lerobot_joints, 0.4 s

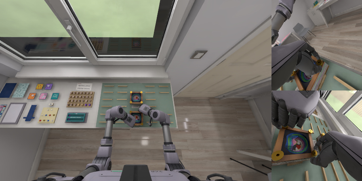R joints -15 -2 94 -145 59 112, 336 -58 76, 2 4 -100, 58 81 4, 18, tips 16 23 125, 22 68 126, 5 44 74, -11 40 66, -27 37 60. L joints -11 -6 91 -154 103 56, 236 47 76, -2 -3 -100, 57 82 -4, 11, tips 14 -29 124, 22 -65 126, 5 -44 66, -12 -41 60, -27 -39 54. Torso joints 776. Base. Head 0 69. Camera 216 0 923, 36 0 -93, 0 -100 0
{"right_j1.pos": -15.3, "right_j2.pos": -2.3, "right_j3.pos": 94.2, "right_j4.pos": -145.3, "right_j5.pos": 59.4, "right_j6.pos": 112.0, "right_grip.pos": 19, "right_thumb_x.pos": 15.9, "right_thumb_y.pos": 22.8, "right_thumb_z.pos": 124.8, "right_index_x.pos": 22.3, "right_index_y.pos": 68.1, "right_index_z.pos": 125.9, "right_middle_x.pos": 5.0, "right_middle_y.pos": 43.7, "right_middle_z.pos": 73.8, "right_ring_x.pos": -11.3, "right_ring_y.pos": 39.9, "right_ring_z.pos": 66.0, "right_little_x.pos": -27.0, "right_little_y.pos": 37.4, "right_little_z.pos": 59.7, "left_j1.pos": -10.6, "left_j2.pos": -6.1, "left_j3.pos": 90.6, "left_j4.pos": -153.7, "left_j5.pos": 102.6, "left_j6.pos": 56.1, "left_grip.pos": 11, "left_thumb_x.pos": 14.1, "left_thumb_y.pos": -28.5, "left_thumb_z.pos": 123.9, "left_index_x.pos": 22.0, "left_index_y.pos": -64.6, "left_index_z.pos": 125.7, "left_middle_x.pos": 5.0, "left_middle_y.pos": -44.2, "left_middle_z.pos": 66.1, "left_ring_x.pos": -11.6, "left_ring_y.pos": -41.4, "left_ring_z.pos": 59.5, "left_little_x.pos": -27.4, "left_little_y.pos": -38.8, "left_little_z.pos": 53.7, "t1.pos": 776.2, "forward.pos": 0.0, "left.pos": 0.0, "turn_left.pos": 0.0, "pan.pos": 0.1, "tilt.pos": 68.7}

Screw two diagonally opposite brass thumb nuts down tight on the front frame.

{"right_j1.pos": 0.1, "right_j2.pos": -1.4, "right_j3.pos": 79.3, "right_j4.pos": -143.0, "right_j5.pos": 89.0, "right_j6.pos": 74.7, "right_grip.pos": 16, "right_thumb_x.pos": 14.7, "right_thumb_y.pos": 24.6, "right_thumb_z.pos": 124.7, "right_index_x.pos": 22.5, "right_index_y.pos": 68.0, "right_index_z.pos": 125.6, "right_middle_x.pos": 5.0, "right_middle_y.pos": 44.0, "right_middle_z.pos": 73.3, "right_ring_x.pos": -11.5, "right_ring_y.pos": 39.8, "right_ring_z.pos": 66.3, "right_little_x.pos": -27.3, "right_little_y.pos": 37.3, "right_little_z.pos": 60.0, "left_j1.pos": -23.7, "left_j2.pos": -2.3, "left_j3.pos": 99.7, "left_j4.pos": -141.7, "left_j5.pos": 73.3, "left_j6.pos": 88.0, "left_grip.pos": 16, "left_thumb_x.pos": 15.0, "left_thumb_y.pos": -25.3, "left_thumb_z.pos": 124.0, "left_index_x.pos": 22.0, "left_index_y.pos": -68.3, "left_index_z.pos": 126.0, "left_middle_x.pos": 5.0, "left_middle_y.pos": -43.7, "left_middle_z.pos": 71.1, "left_ring_x.pos": -11.6, "left_ring_y.pos": -40.4, "left_ring_z.pos": 63.6, "left_little_x.pos": -27.4, "left_little_y.pos": -37.8, "left_little_z.pos": 57.2, "t1.pos": 776.4, "forward.pos": 0.2, "left.pos": -0.2, "turn_left.pos": 0.0, "pan.pos": 0.0, "tilt.pos": 68.6}
